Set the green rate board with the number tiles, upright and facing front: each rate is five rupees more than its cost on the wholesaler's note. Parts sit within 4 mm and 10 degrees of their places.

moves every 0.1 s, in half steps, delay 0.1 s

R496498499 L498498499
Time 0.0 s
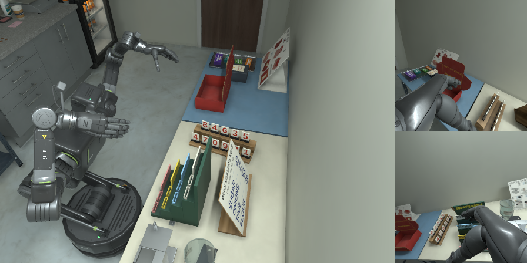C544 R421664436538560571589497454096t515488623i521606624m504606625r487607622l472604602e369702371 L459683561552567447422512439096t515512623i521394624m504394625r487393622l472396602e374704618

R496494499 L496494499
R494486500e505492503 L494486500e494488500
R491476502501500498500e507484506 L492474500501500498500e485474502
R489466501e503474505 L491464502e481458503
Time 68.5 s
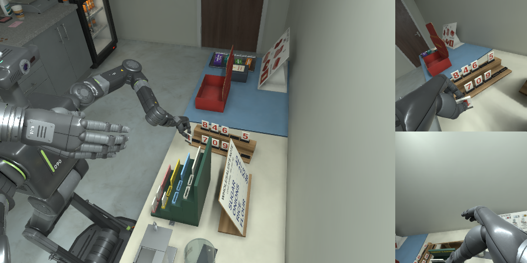C544 R448594353540560569587497452096t515488623i521606624m504606625r487607622l472604602e392637301 L483738488531594483443504418000t515462624i516447626m506456565r490459558l478459553e415682542

L481458431492538508500r500499499
L482462433492538506500
L484466434493538504500
L485470432493540502500
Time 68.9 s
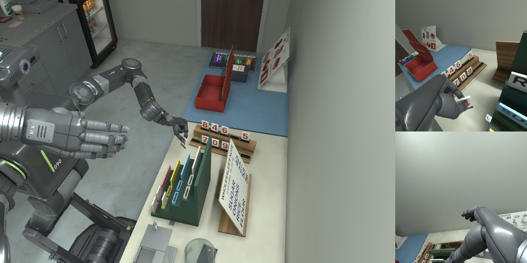C544 R448594353540560569587497452096t515488623i521606624m504606625r487607622l472604602e392637301 L479730474521594472425497434000t515462624i516447626m506455565r490458557l478459552e416680542

L485472430493540502500e512498495
L485474430494540500500e515498491
L485474430494538498500
L484476428495540497500
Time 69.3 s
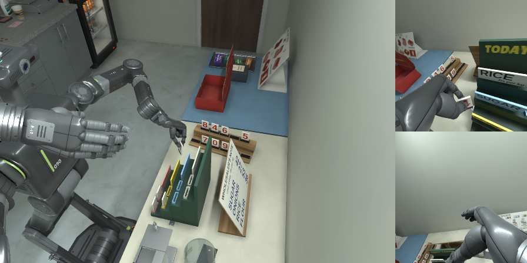C544 R448594354540560569587497452096t515488623i521606624m504606625r487607622l472604602e392637301 L476725461511593464410494457000t515462624i516447626m506455565r490458557l478459552e418680541

L484474428495538495500
L484472426496540493500
L481472423498538493500
L478474416500538492500
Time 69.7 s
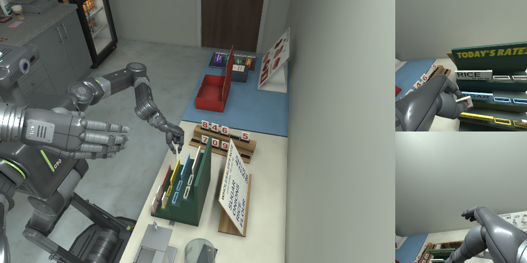C544 R448594353540560569587497452096t515488623i521606624m504606625r487607622l472604602e392637301 L473720445503591460401497485000t515462624i516447626m506455565r490458557l478459552e424684536

L476484411500536492500
L475502413500532492500e546528452
L474528423500528492500e534532455
L475554438502524492500e520542464
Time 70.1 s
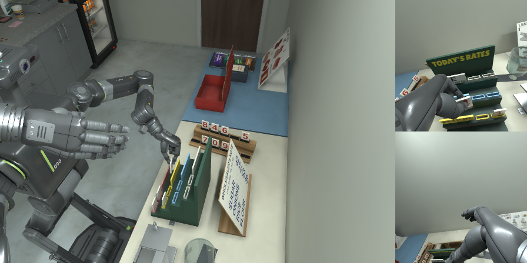C544 R448594353540560569587497452096t515488623i521606624m504606625r487607622l472604602e392637301 L469719430500591460400502505000t515462624i516447626m506455565r490458557l478459552e431688529

L480572458501516496500
L484576475501510498500
L489566487
L493552496
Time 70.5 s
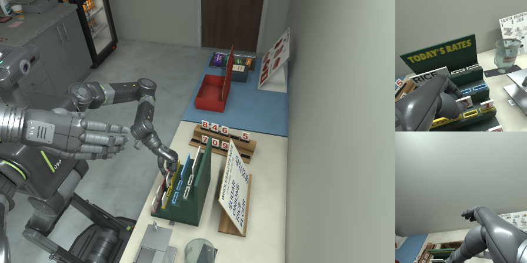C544 R448594353540560569587497452096t515488623i521606624m504606625r487607622l472604602e392637301 L465734422498592461401504516000t515462624i516447626m506455565r490458557l478459552e433698523

L496532499
hold
hold
hold
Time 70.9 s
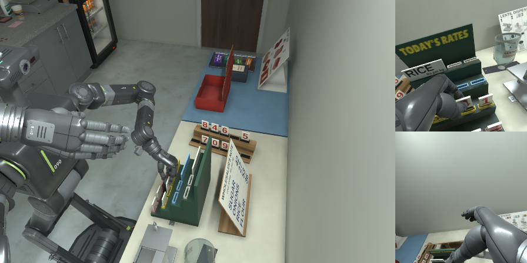C544 R448594353540560569587497452096t515488623i521606624m504606625r487607622l472604602e392637301 L465738421498592461401504515000t515462624i516447626m506455565r490458557l478459552e432700523

hold
hold
L498498501t502492498
L497498503
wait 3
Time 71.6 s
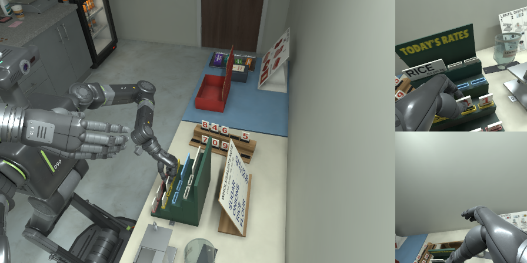C544 R448594353540560569587497452096t515488623i521606624m504606625r487607622l472604602e392637301 L465738422498592461401504515000t516462624i516447626m506455565r490458557l478459552e431700524

L500500500
L501504498500504500500
L502506494501506498500
L501508496
L499510498
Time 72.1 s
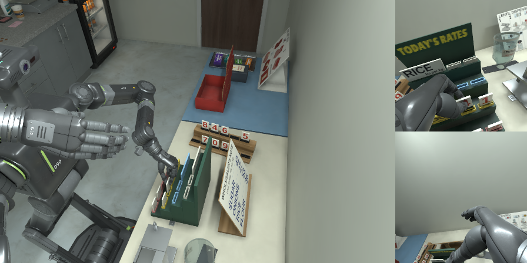C544 R448594353540560569587497452096t515488623i521606624m504606625r487607622l472604602e392637301 L465739421498592461402505518000t516462624i516447626m506455565r490458557l478459552e431700524

L498512499
L498510499
L500510500500500500500
L499510502
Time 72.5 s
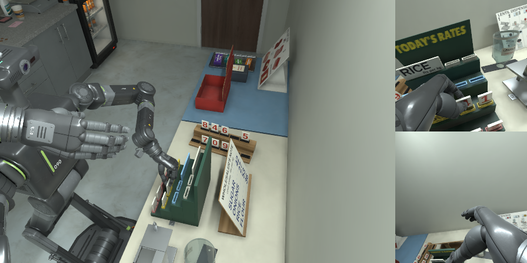C544 R448594353540560569587497452096t515488623i521606624m504606625r487607622l472604602e392637301 L465742421498592461402505518000t516462624i516447626m506455565r490458557l478459552e431701523

L499510502
L498510501
L498510499
L498510499
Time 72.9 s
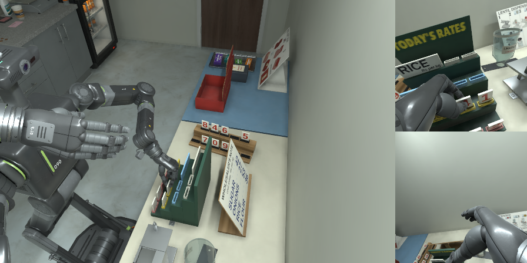C544 R448594353540560569587497452096t515488623i521606624m504606625r487607622l472604602e392637301 L465744421497592461402505518000t516462624i516447626m506455565r490458557l478459552e430702523

L500506500
L498498499
hold
hold
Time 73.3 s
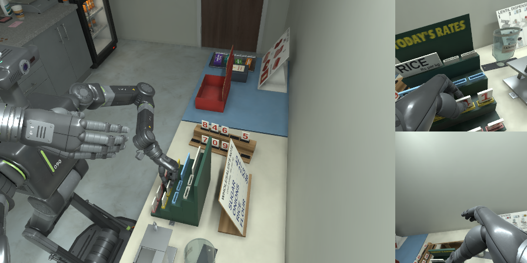C544 R448594353540560569587497452096t515488623i521606624m504606625r487607622l472604602e392637301 L465745421498592461402505518000t516462624i516447626m506455565r490458557l478459552e430702523

hold
L499498502
hold
Li501507498
Lt501496499i501503499
Lt500501500i500500499
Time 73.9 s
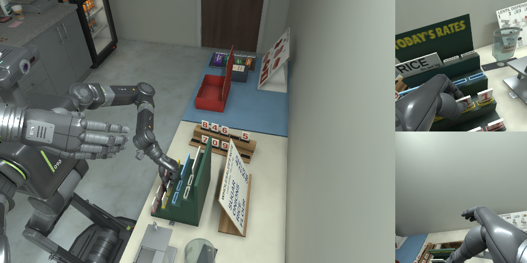C544 R448594353540560569587497452096t515488623i521606624m504606625r487607622l472604602e392637301 L465745421497592461402505518000t516462624i516446626m506455565r490458557l478459552e430702523

Li500499500
Lt500502500i500499500
Lt500502500i499498500
Lt500504500i499497500
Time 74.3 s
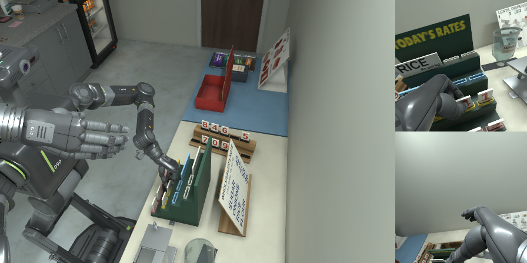C544 R448594353540560569587497452096t515488623i521606624m504606625r487607622l472604602e392637301 L465745421497592461402505518000t516464625i516445626m506455565r490458557l478459552e430702523

Lt500506500i499492500m500500502r500500502l500501502
Lt500504500
Lm500502505r500502506l501502503
Lm500501504r500501505l500501502
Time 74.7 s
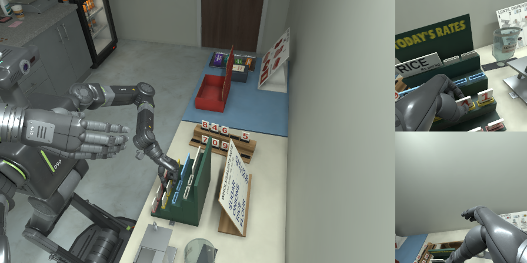C544 R448594353540560569587497452096t515488623i521606624m504606625r487607622l472604602e392637301 L465745421497592461402505518007t515469625i516439626m507455566r490458559l478459554e430702523

Lr500500504
Lm500500502r500500502l500500502
L498490499m500500502r500500502
L498474499m500500502
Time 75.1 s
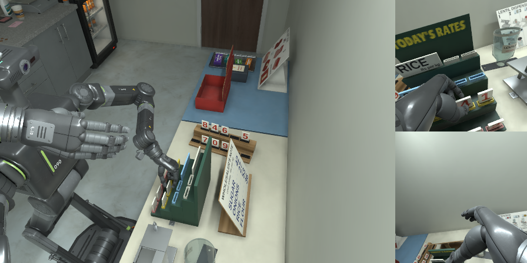C544 R448594353540560569587497452096t515488623i521606624m504606625r487607622l472604602e392637301 L465745421497592461402505518008t515469625i515437626m507457570r490459564l478461556e430702523

L502456509m500500502r500500501l501500502
L505446522m500500502
L514436543498494499500
L521430561496488501500
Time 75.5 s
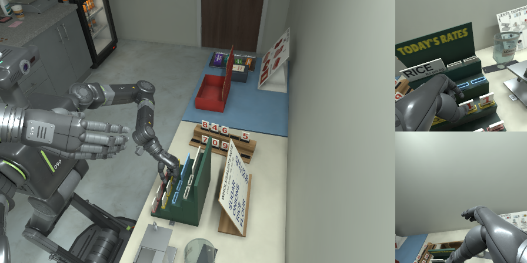C544 R448594353540560569587497452096t515488623i521606624m504606625r487607622l472604602e392637301 L466738423498592461402505518008t515470625i515437626m507457573r490459566l479461559e431699525

L531432578494478500500
L538440586491470502500
L541456583491464502500
L542468577493460502500
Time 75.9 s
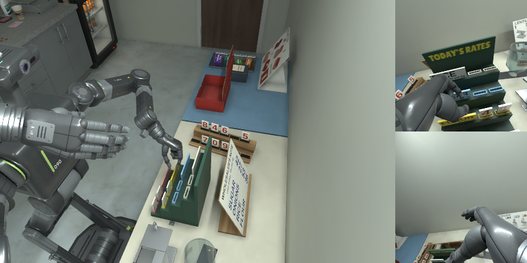C544 R448594353540560569587497452096t515488623i521606624m504606625r487607622l472604602e392637301 L471726436502590457400505505008t515470625i515437626m507457574r490459566l479461559e425688535

L540482570495460503500
L539492566495460503500
L535502563497460503500
L534506560497460503500e492488506
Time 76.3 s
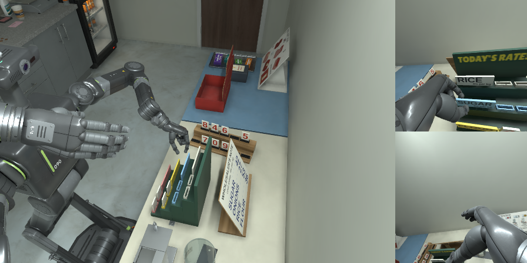C544 R448594353540560569587497452096t515488623i521606624m504606625r487607622l472604602e392637301 L479722450512589455402503479008t515470625i515437626m507457574r490459566l479461559e419682540

L531508557499460502500e497492503
L529508555501460502500
L528510553503460503500
L528512553505460503500
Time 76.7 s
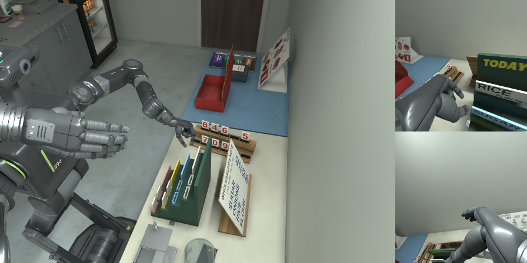C544 R448594353540560569587497452096t515488623i521606624m504606625r487607622l472604602e392637301 L487723463523589460413500451008t515470625i515437626m507457574r490459566l479461559e418681541

L525512554506460502500
L525510556508460500500
L524512558508460500500
L524514560508460500500
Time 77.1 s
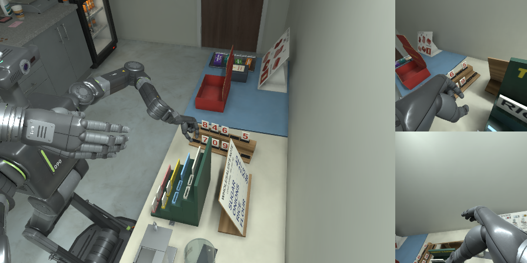C544 R448594353540560569587497452096t515488623i521606624m504606625r487607622l472604602e392637301 L492726473531590469427501432008t515470625i515437626m507457574r490459566l479461559e420683540

L525516564509460498500
L528518567511462499500
L530524576511464499500
L532532585511468499500e500502500
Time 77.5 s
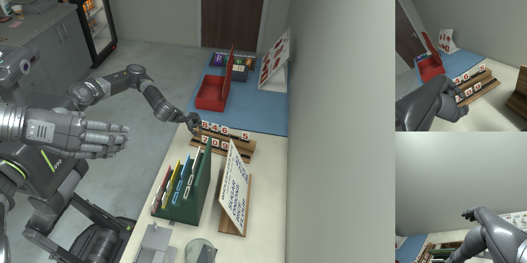C544 R448594353540560569587497452096t515488623i521606624m504606625r487607622l472604602e392637301 L497729486537591483447506415008t515470625i515437626m507457574r490459566l479461559e422686538

L528538582507476498500e495498503
L524540568505486497500e492496506
L517538548502494499500
L508530531
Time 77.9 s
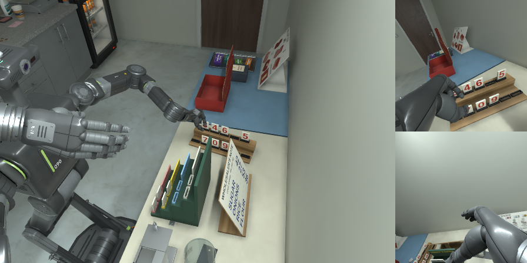C544 R448594354540560569587497452096t515488623i521606624m504606625r487607622l472604602e392637301 L503737502540591494462510408008t515470625i515437626m507457574r490459566l479461559e421686538

L504518516
hold
hold
L499498498
